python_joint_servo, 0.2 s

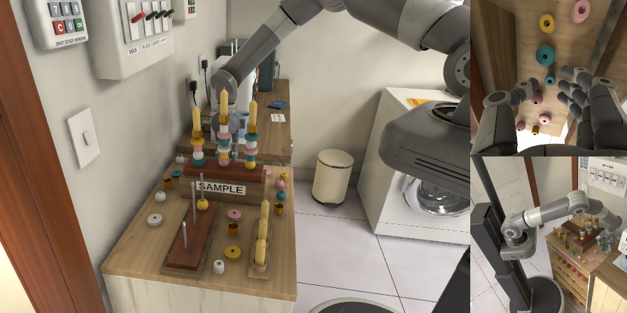R joints 6 65 26 81 -39 52 57, 654 144 46, -9 9 -99, 70 -70 -13, 37, tips 0 -32 176, 30 31 178, 0 29 178, -30 31 178. Torso joints 892. Base. Camera -44 728 564, 65 -59 -48, -66 -75 2
arm.servo_j([0.100, 1.135, 0.446, 1.407, -0.681, 0.906, 1.000])
arm.gripper.move(0.037)
arm.move_thumb(0.000, -0.032, 0.176)
arm.move_index(0.030, 0.031, 0.178)
arm.move_middle(0.000, 0.029, 0.178)
arm.move_ring(-0.030, 0.031, 0.178)
torso.move(0.892)
base.move(0.000, 0.000, 0.000)

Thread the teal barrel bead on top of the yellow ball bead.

arm.servo_j([0.094, 1.160, 0.437, 1.396, -0.680, 0.885, 1.007])
arm.gripper.move(0.033)
arm.move_thumb(0.000, -0.029, 0.175)
arm.move_index(0.030, 0.029, 0.178)
arm.move_middle(0.000, 0.028, 0.178)
arm.move_ring(-0.030, 0.029, 0.178)
